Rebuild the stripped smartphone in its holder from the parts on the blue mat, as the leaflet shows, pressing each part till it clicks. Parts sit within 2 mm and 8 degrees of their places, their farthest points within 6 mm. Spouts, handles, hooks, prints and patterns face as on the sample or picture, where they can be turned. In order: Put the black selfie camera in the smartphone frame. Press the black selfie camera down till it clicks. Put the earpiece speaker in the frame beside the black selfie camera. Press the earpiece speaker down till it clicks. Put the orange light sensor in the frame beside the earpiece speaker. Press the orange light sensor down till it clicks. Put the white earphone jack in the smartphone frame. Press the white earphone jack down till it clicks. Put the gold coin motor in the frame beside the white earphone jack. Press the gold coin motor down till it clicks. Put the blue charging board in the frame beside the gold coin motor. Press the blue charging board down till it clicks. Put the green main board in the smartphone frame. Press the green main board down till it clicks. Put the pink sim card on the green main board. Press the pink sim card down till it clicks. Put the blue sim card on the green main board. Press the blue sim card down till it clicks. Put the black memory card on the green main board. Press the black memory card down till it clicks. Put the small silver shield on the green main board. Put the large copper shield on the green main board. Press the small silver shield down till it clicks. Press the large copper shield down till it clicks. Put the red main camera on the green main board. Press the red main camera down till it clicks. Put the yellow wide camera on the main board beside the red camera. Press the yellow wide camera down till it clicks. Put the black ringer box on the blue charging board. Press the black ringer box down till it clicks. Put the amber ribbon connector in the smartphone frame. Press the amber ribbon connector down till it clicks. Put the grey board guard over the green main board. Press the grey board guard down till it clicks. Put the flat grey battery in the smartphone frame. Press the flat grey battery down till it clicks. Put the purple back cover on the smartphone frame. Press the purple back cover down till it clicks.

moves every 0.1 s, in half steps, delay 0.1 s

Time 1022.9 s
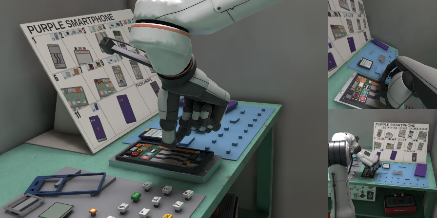C518 R503577432485598512554498584000t524553653i528577656m509564589r486561579l468559572e598486375

R519482488503472500500t503519491i503482489m500499504r500499503l501499503
R520482486503468500500t500498502i499502502m500499513r500497511l500498510
R520486486503466500500t500498503i499504503
R520488486503466500500t500497502i500505502
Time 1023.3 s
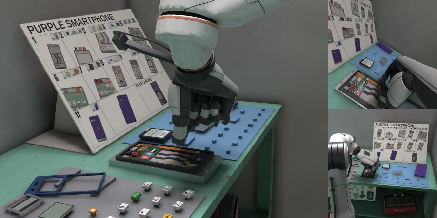C518 R506574430483598510537497593000t524557652i527573655m509562596r486559586l469557578e607483373

R520490486501466499500t500500501l501500502
R520492486501466499500t500500499i500500499l501500500
R519494488503468500500t502509495i502491494m500500496r500501497l501500497
R517494489503466500500t503517490i503484489m500499495r500500496l501500496
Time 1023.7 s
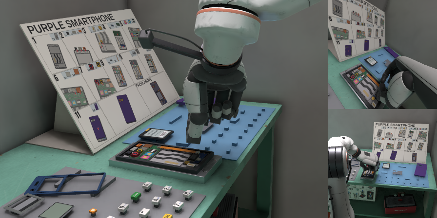C518 R511572426482598507508494600000t524555654i527577656m509562605r486557594l470556584e623481370

R516494490501466499500t503518490i503484489r500500496
R516496493501468499500t502512493i502489493m500500495r500500496l501501496
R516496493501468499500t502508496i502493496m500500495r500500496
R517498495501466499500t501502499i500499499r500500496l501501497
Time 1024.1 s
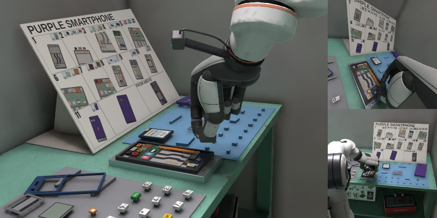C518 R514571424482598504482493598000t524559651i529574654m509562599r486557588l470556579e634481367

R516498496501466499500t500497501i498503501m500500496r499501496l500501497
R514500497501466499500t500495502i499505502m500500496r499501496l500501497
R513500499501468499500m500501496l500501497
R513500502501468499500t500503499i500497499m500501500r500502499l500500499
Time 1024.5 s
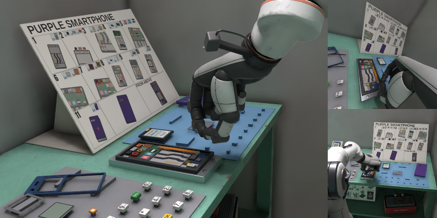C518 R517571423483599501457492590000t524555653i528578655m509562593r486558583l470558576e641482364

R511498503501466499500t502513494i502487493l500500501
R510498504501466499500t503520489i503480488m500501500r500502499l501500500
R510498504500468497500t503516491i503484490m500501497r499502498l500501498
R508500506500466497500t502510495i501490494m500500496r500501496l500501497
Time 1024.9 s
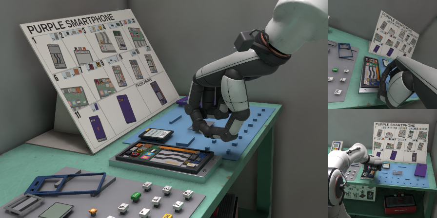C518 R519571423485599498438492578000t525559651i529574654m509563594r486559583l469558575e644483361

R506500506501466499500t502505497i502494497m500501496l500501497
R501500504501470499500t501500499i501499499m500501496r500501497l500501497
R497502500501478499500t499495501i497504501m500501496r500501497l500501497
R497504497501488499500t499494502i498505502m500501498r499502498l500501499
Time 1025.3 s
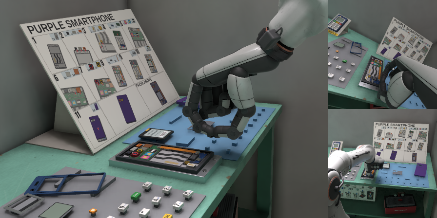C518 R520571424487599496421492560000t525558651i529574654m509564588r486560579l469559572e642483359

R499502496500494500500m500499503r500500502l501499503
Rt501503499i501496499m500498507r500498506l501498505
Rt502514494i502487493m500498507l501498505
Rt504521489i504481488m500500503r500500502l501499502
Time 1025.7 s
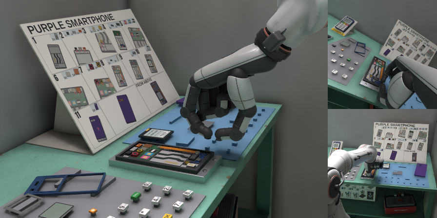C518 R519572424488599496417492555000t524553653i527578656m509563590r486560580l469559573e641483359

Rt503516492i503485491m500501498r500501498l500501499
Rt502510495i502490494m500501496r500501496l500501497
Rt502505497i502495497m500501496l500501497
Rt501500499i501499499m500501496r499501497l500501497
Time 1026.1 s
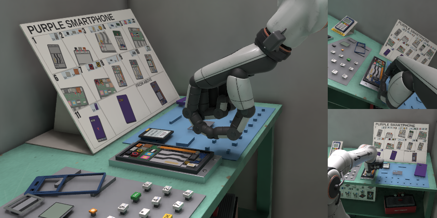C518 R520572424488599496417492555000t524559651i527573654m509563591r486560581l469559574e641483359

Rt500497501i498502501
Rt500480517i496518516m500499504r500499502l501499502
Rt496449527i494558527m500498512r500497509l501497508
Rt494432520i495572518m500495513r501496511l501498509
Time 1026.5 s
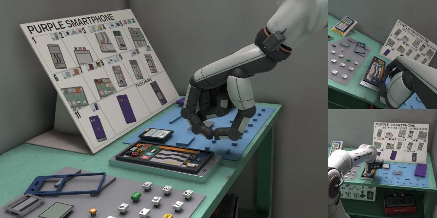C518 R520572424488599496417492555006t524547662i527584665m509563590r486560580l469559572e641483359

Rt498446505i497551502m500498511r500498511l500498506
Rt500474497i499522494m499500507l500500502
Rt501491498l501500502
Rr500500502l501500502
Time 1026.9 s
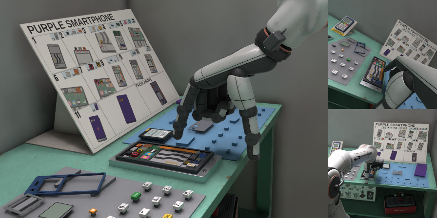C518 R520572424488599496417492555097t521486675i522647676m509560603r486557592l469557580e641483359

Ri500500501l501500502
Rt501501500l500500502
Rl500500502
Rt501505502i500496502l500499502
